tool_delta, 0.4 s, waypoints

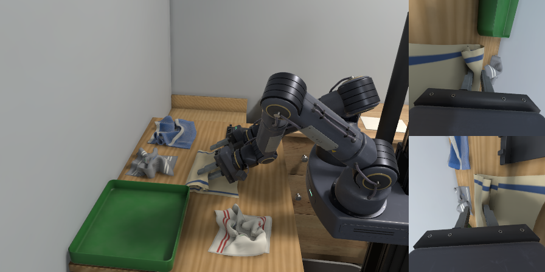R 58 655 1156, -86 50 11, 50 87 -6, 33. L 11 676 1038, -85 51 12, -51 -86 7, 18. Base. Camera 706, 1 46 89, 100 -2 0

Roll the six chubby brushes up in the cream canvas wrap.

R500500482 L500500500500500500499 B500500500
